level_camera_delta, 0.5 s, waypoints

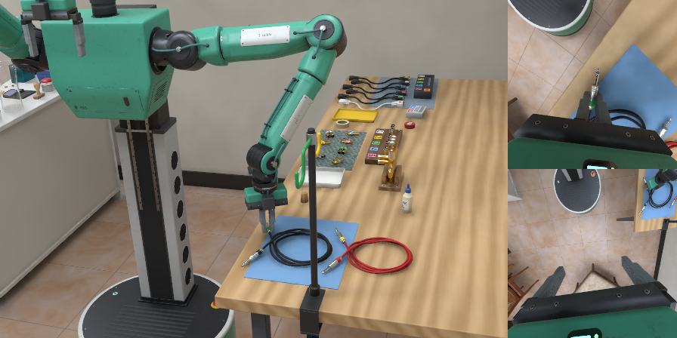R -464 318 1409, 0 100 0, 97 0 -24, 110. L -11 873 1534, 1 100 1, 98 -1 18, 12. Camera 898, -2 41 91, 100 6 0

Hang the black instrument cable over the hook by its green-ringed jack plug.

R499500501500500500500 L536328452497456498488
